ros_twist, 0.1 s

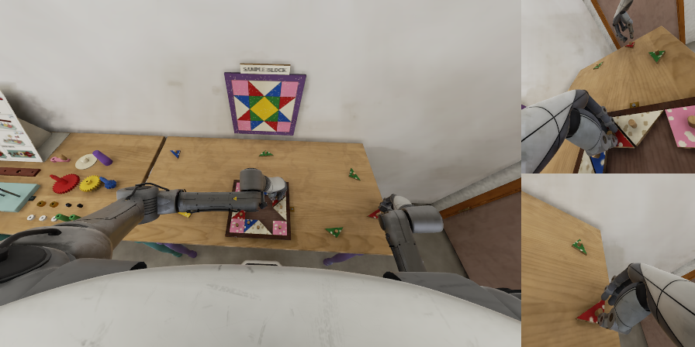R 405 -506 849, 0 0 -100, 86 -51 0, 23, tips 15 31 135, 26 71 136, 7 71 136, -11 44 71. L 462 -58 840, 0 0 -100, -47 88 0, 4, tips 17 -39 135, 26 -57 136, 7 -60 135, -11 -45 64. Base. Head 2 57. Camera 123 1 1558, 54 2 -84, 4 -100 0

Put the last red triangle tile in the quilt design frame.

right_twist: {linear: {x: 0.000, y: 0.001, z: -0.057}, angular: {x: 0.00, y: 0.00, z: 0.00}}
right_gripper: {position: 0.012}
right_thumb: {thumb_x: 0.003, thumb_y: 0.012, thumb_z: 0.000}
right_index: {index_x: 0.001, index_y: -0.018, index_z: 0.001}
right_middle: {middle_x: 0.000, middle_y: -0.014, middle_z: 0.000}
right_ring: {ring_x: 0.000, ring_y: 0.000, ring_z: 0.000}
left_twist: {linear: {x: 0.005, y: -0.013, z: -0.021}, angular: {x: 0.00, y: 0.00, z: 0.00}}
left_gripper: {position: 0.000}
left_thumb: {thumb_x: 0.000, thumb_y: 0.000, thumb_z: 0.000}
left_index: {index_x: 0.000, index_y: 0.000, index_z: 0.000}
left_middle: {middle_x: 0.000, middle_y: 0.000, middle_z: 0.000}
left_ring: {ring_x: 0.000, ring_y: 0.000, ring_z: 0.000}
cmd_vel: {linear: {x: 0.000, y: 0.000}, angular: {z: 0.00}}
head: {pan: 0.00, tilt: 0.00}
